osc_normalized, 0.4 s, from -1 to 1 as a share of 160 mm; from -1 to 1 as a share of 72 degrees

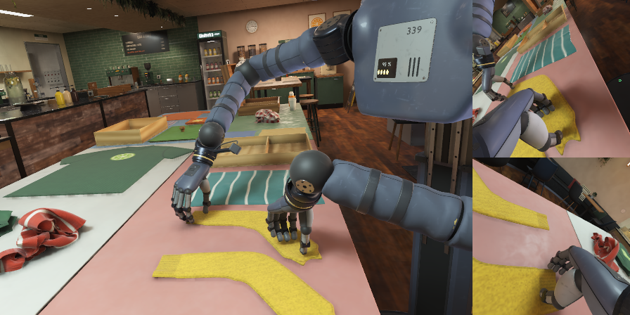R 490 -322 823, 0 0 -100, 93 38 0, 42, tips 15 18 124, 21 75 125, 4 76 125, -12 76 122, -27 78 109. L 363 -52 824, 0 0 -100, 22 98 0, 41, tips 15 -19 124, 21 -75 125, 4 -75 125, -12 -76 122, -27 -78 109. Base. Camera 731 440 1203, -42 -86 -28, -88 47 -10

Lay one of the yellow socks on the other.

[0.000, -0.002, -0.062, 0.000, 0.000, 0.000, 0.13, 0.000, 0.000, 0.000, 0.000, 0.000, 0.000, 0.000, 0.000, 0.000, 0.000, 0.000, 0.000, 0.000, 0.000, 0.000, 0.004, -0.002, -0.061, 0.007, 0.003, 0.000, 0.14, 0.000, 0.000, 0.000, 0.000, 0.000, 0.000, 0.000, 0.000, 0.000, 0.000, 0.000, 0.000, 0.000, 0.000, 0.000, 0.000, 0.000, 0.000]
